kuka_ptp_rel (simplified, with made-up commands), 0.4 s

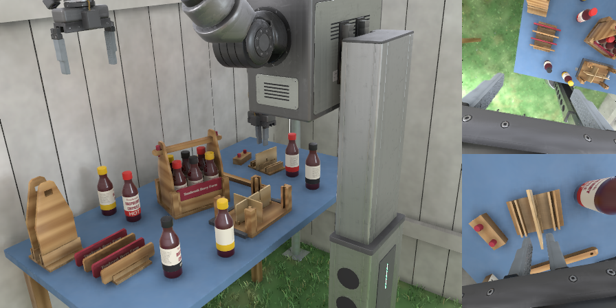R joints 78 41 -114 96 -59 -12 62, 473 -321 121, -1 0 -100, -99 15 1, 24. L joints -3 134 16 122 -71 42 137, 358 450 573, 0 0 -100, 0 -100 0, 110. Torso joints 920. Base. Camera -541 1003 741, 62 -69 -37, -76 -65 -5

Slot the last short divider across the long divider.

R: PTP_REL {A1 -0.84, A2 -0.10, A3 -0.01, A4 -1.54, A5 0.89, A6 0.35, A7 -1.04}
L: PTP_REL {A1 -0.24, A2 0.13, A3 0.13, A4 -0.12, A5 0.10, A6 0.03, A7 0.08}
